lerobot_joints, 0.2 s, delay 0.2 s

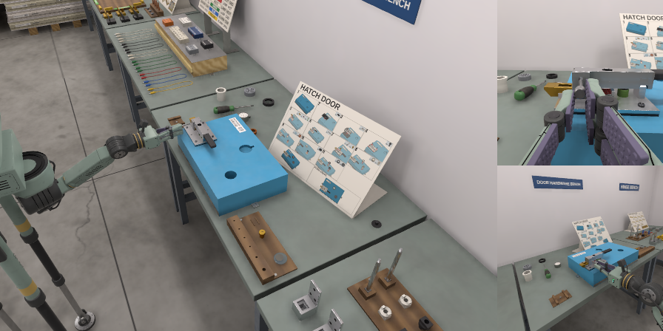R joints -108 45 85 132 151 33 -22, 743 227 124, 100 4 1, 4 -100 0, 12. Torso joints 608. Base. Camera 442 -1020 1042, 33 67 -67, 89 -45 0
{"j1.pos": -108.2, "j2.pos": 44.9, "j3.pos": 85.2, "j4.pos": 131.9, "j5.pos": 150.6, "j6.pos": 33.3, "j7.pos": -22.0, "grip.pos": 10, "t1.pos": 608.3, "forward.pos": 0.0, "left.pos": 0.0, "turn_left.pos": 0.0}

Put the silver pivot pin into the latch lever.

{"j1.pos": -106.0, "j2.pos": 44.3, "j3.pos": 83.8, "j4.pos": 130.5, "j5.pos": 150.9, "j6.pos": 33.5, "j7.pos": -21.5, "grip.pos": 6, "t1.pos": 607.4, "forward.pos": 0.1, "left.pos": 0.0, "turn_left.pos": 0.0}
